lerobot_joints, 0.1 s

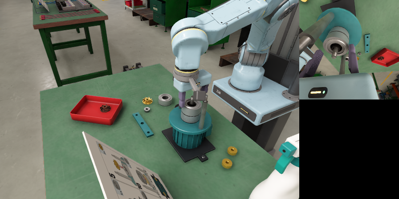R joints -44 43 -42 72 1 90 66, 608 225 1001, -1 0 -100, 100 1 -1, 67. Torso joints 452. Camera 901 626 1364, -33 -74 -58, -90 43 -2
{"j1.pos": -44.4, "j2.pos": 42.6, "j3.pos": -42.0, "j4.pos": 72.2, "j5.pos": 1.5, "j6.pos": 90.2, "j7.pos": 65.9, "grip.pos": 93, "t1.pos": 451.8}

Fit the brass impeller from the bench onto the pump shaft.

{"j1.pos": -43.3, "j2.pos": 41.0, "j3.pos": -42.0, "j4.pos": 69.3, "j5.pos": -1.9, "j6.pos": 95.3, "j7.pos": 64.4, "grip.pos": 72, "t1.pos": 451.7}
